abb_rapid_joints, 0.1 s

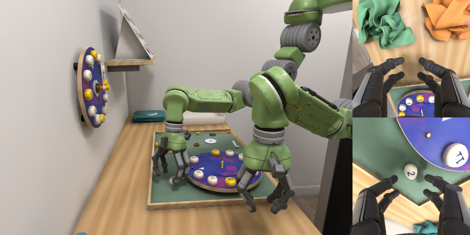R joints -25 39 16 44 148 110 32, 631 75 50, 11 13 -99, -74 67 0, 56, tips 19 -35 146, 18 36 147, -18 35 147, -18 -36 147. L joints 22 -27 85 58 112 157 -100, 431 339 123, 0 0 -100, 98 -18 0, 29, tips 19 23 147, 18 -23 146, -18 -23 146, -18 22 146. Torso joints 695. Base. Camera 643 784 463, -5 -96 -29, -100 6 -2
T_ROB_R: MoveAbsJ [-24.8,39.2,16.5,43.7,148.4,109.7,31.9], vmax, fine, tool0;
T_ROB_R: g_MoveTo 55.5;
T_ROB_R: Set_thumb [18.5,-35.4,146.3];
T_ROB_R: Set_index [18.4,36.1,147.0];
T_ROB_R: Set_middle [-18.4,35.2,146.5];
T_ROB_R: Set_ring [-18.4,-35.5,146.6];
T_ROB_L: MoveAbsJ [22.1,-26.7,85.1,57.8,112.1,157.3,-100.4], vmax, fine, tool0;
T_ROB_L: g_MoveTo 29.3;
T_ROB_L: Set_thumb [18.6,22.8,146.6];
T_ROB_L: Set_index [18.4,-22.6,146.4];
T_ROB_L: Set_middle [-18.4,-22.8,146.5];
T_ROB_L: Set_ring [-18.4,22.3,146.4];
Set_torso [694.5];
Set_base [0.0,0.0,0.0];

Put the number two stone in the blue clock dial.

T_ROB_R: MoveAbsJ [-24.8,39.4,14.0,42.8,150.5,105.7,32.8], vmax, fine, tool0;
T_ROB_R: g_MoveTo 37.9;
T_ROB_R: Set_thumb [18.5,-25.3,146.3];
T_ROB_R: Set_index [18.4,25.4,146.4];
T_ROB_R: Set_middle [-18.4,25.1,146.5];
T_ROB_R: Set_ring [-18.4,-25.4,146.6];
T_ROB_L: g_MoveTo 29.2;
T_ROB_L: Set_thumb [18.6,22.2,146.5];
T_ROB_L: Set_index [18.4,-22.9,146.5];
T_ROB_L: Set_middle [-18.4,-23.2,146.6];
T_ROB_L: Set_ring [-18.4,22.2,146.3];
Set_base [-0.1,0.0,0.0];
